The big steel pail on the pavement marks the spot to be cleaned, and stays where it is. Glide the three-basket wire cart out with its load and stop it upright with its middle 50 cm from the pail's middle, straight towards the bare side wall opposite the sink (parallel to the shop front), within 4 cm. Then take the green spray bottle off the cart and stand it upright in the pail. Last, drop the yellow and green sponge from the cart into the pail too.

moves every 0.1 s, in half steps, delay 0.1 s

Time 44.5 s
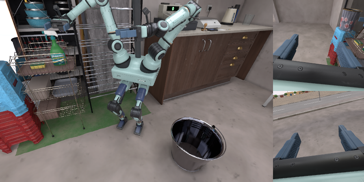C534 R378537462513507401401496487094e436498531 L476534421406507466467510594094e583510491

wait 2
R498504496502502500500
R493510491504504500500
R487516485506506500500
R479524481510508501500
R472532474514512503500
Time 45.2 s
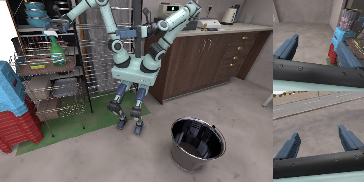C534 R377539461511509401401496488094e436498530 L476534421406507466467510594094e583510491

R464540467518516503500
R458548463520518505500
R455554459524522506500
R449560458526524508500
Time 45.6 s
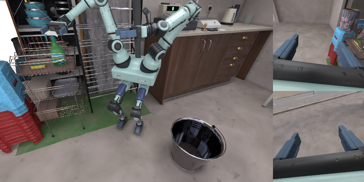C534 R372545456503518402400495496094e434499529 L476534421406507466467510594094e583510491

R447566456530526508500
R443568458531528510500
R441572458533532510500
R438572462535534512500
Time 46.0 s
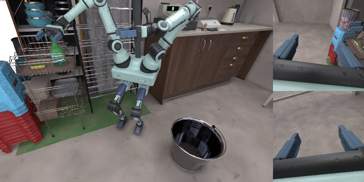C534 R364554450490532406401491508094e432500526 L476534421406507466467510594094e583510491

R436572466537536515500
R436568472537536517500
R438564476539538519500
R441558482539540519500
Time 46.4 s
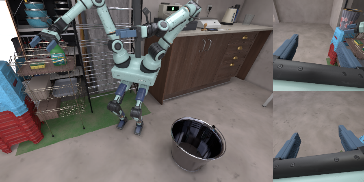C534 R354565444471547417404481523094e429501523 L476534421406507466467510594094e583510491

R447552488539540521500
R450544495539542523500
R456534501538542525500
R461524507538542527500
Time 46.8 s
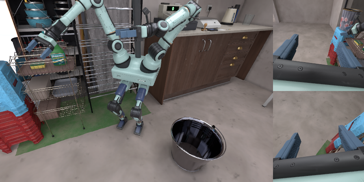C534 R346573442450558435413465536094e426502520 L476534421406507466467510594094e583510491

R467514512538542527500
R473502518536542529500
R480496523534542528500
R486490529534542526500
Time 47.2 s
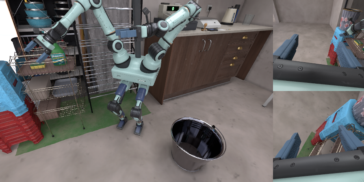C534 R341575444430560460428446545094e423503517 L476534421406507466467510594094e583510491

R492486536534542526500
R495482540532542526500
R501480544532542524500
R507476545530540524500
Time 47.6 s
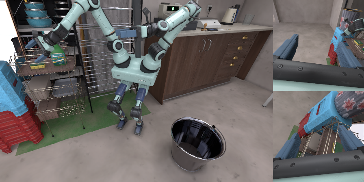C534 R340573449417554486447430547094e421505513 L476534421406507466467510594094e583510491

R511474545529538522500
R517472541527536522500
R521472540527534520500
R524472536525532518500
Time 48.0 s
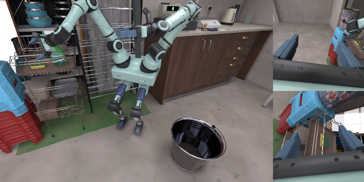C534 R341570455411544510465418545094e418507509 L476534421406507466467510594094e583510491

R526472530521528517500
R526472528519526515500
R524476524515522513500
R523478520513518511500
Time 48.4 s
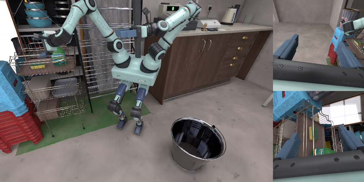C534 R345565460410534528478411539094e417509506 L476534421406507466467510594094e583510491

R519482515511514509500
R515486511510510507500
R510490507506508504500
hold
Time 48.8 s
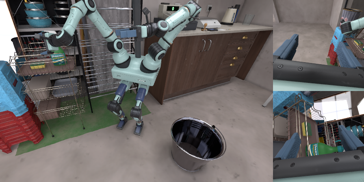C534 R348563462411528536485408535094e416510504 L476534421406507466467510594094e583510491

hold
R502500500
hold
hold
R494518504506500502460
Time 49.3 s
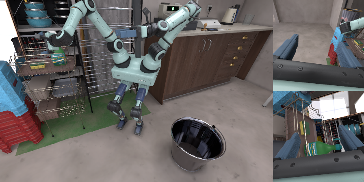C534 R349562462412527538486407535094e416510504 L476534421406507466467510594094e583510491

R488534505510500505460
R479554509516500505460
R475564510520500507480
R473570512522500507500
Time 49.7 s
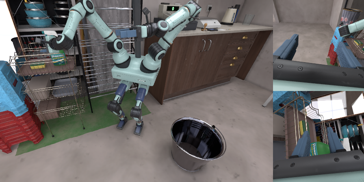C534 R346568463411523540489405529034e413513500 L476534421406507466467510594094e583510491

R471572512522500507500e458548463
R467568514520498507500
R461560517516498507500
R452544521512498505500
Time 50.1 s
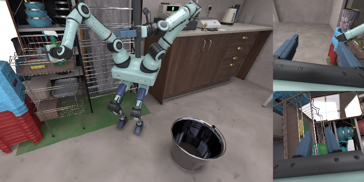C534 R342579465410515541492402519034e407520495 L476534421406507466467510594094e583510491

R446530524
R442518528
R442512528
R446510524500500500500
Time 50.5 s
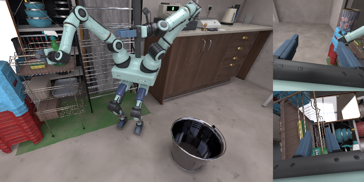C534 R333583469410513542493401516034e404523495 L476534421406507466467510594094e583510491

R454508521500500500466
R469506514
hold
R490508505
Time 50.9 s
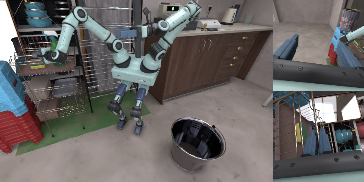C534 R329582471410512542494401516010e403523496 L476534421406507466467510594094e583509491

R490502505
R490494505
R492488505
R491482507
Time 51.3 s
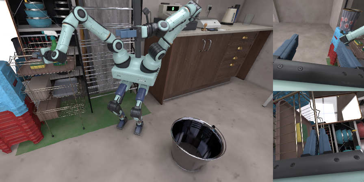C534 R328582471410513541493402516010e404523496 L476534421406507466467510594094e583510491

R493478508
R496476506
hold
hold
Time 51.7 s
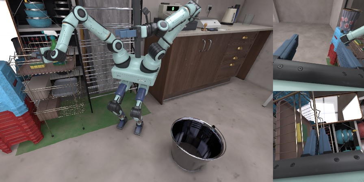C534 R328582472410514541492402516010e404522497 L476534421406507466467510594094e583510491

hold
hold
hold
R509482479
R517482459
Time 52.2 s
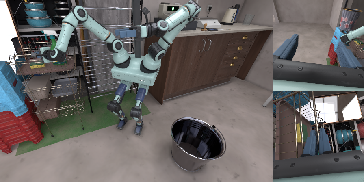C534 R327582472410513542493402516010e404522497 L475534421406507466467510594094e583510491

R529482430
R541478405
R550476383
R557476370
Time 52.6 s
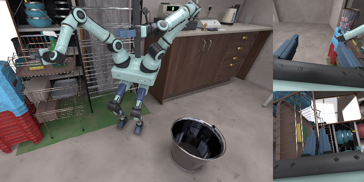C534 R331583462410513542493402516010e404526491 L475534421406507466467510594094e583510491

R559466364
R564466362
R567466364500498502500
R571472365500496502500
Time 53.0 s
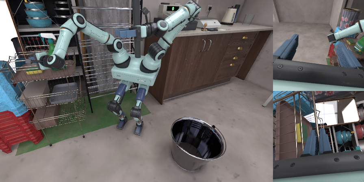C534 R339581442410513542493402516010e405533480 L475534421406507466467510594094e583510491

R575476369500494502500
R579480373500492500500
R585480377500490500500
R588480380500490500500
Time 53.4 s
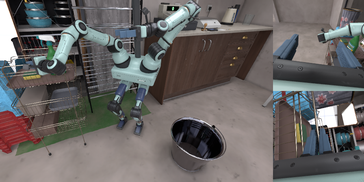C534 R349581423409513539493402516010e411542468 L475534421406507466467510594094e583510491

R588480388500490500500
R581482397500490500500
R570484417
R557490434500494502500
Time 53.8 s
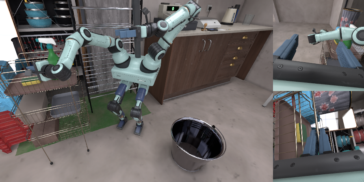C534 R361580408407513535492402516010e420550459 L475534421406507466467510594094e583510491

R543496451
R533500464500496502500
R522504477
R511516489500498500512
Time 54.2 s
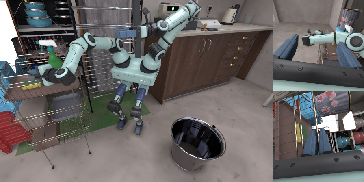C534 R366582401406513533492402516010e425555454 L475534421406507466467510594094e583510491

R504516496
R502526498502498496509
R500522498
R500510500
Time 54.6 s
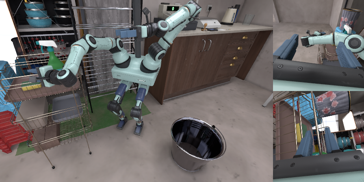C534 R367583400406513532492402516032e425556454 L476534421406507466467510594094e583509491

R500502500
hold
hold
hold
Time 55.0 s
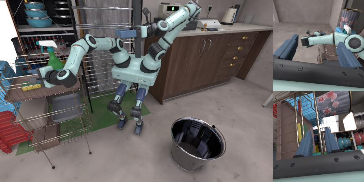C534 R367584400406513532492402516032e425556454 L476534421406507466467510594094e583509491

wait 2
R522498494498500498500
R545496485494500498500
R576492475490500495500
R588486468484500493503
R570468473477502488500
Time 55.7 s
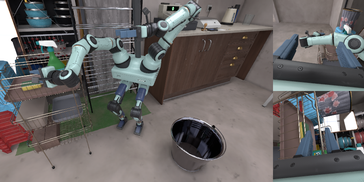C534 R374583398406515532490402518032e430556452 L476534421406507466467510594094e583510491

R535446480469502484504
R486422495463502479500
R447408506457500477503 L498500498500500498496
R421396515456500475500 L487506489499498492500
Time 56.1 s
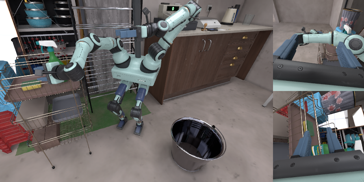C534 R379575395408527529483407533042e431550454 L476534421406507466467510594094e583510491

R408394520456500475500 L474516476497494484492
R404396528455500477500 L453528461496490474500
R401402539455500477503 L435536447494486466493
R402412557457500479500 L422542441495484460500
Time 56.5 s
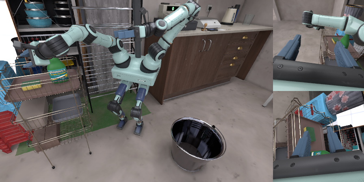C534 R366560398413545521472420553045e424540461 L472536418408514463465514593075e578507487

R401424573461500479500 L416544438491482455492
R406442592467500484500 L412544442491480453500
R411458606473500486500 L407542448489480453491
R418472619477500488500 L405540455487478453500
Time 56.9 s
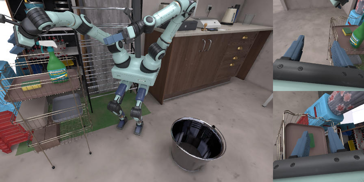C534 R351549409418557511464436568045e413528477 L459543408417533454462526589058e564503476

R423484627481500489500 L402538463487478455492
R427490631483500491500 L399536475485478455500
R429496633485500491500 L397536485485478455490
R429496633485502491500 L398538499485478455500
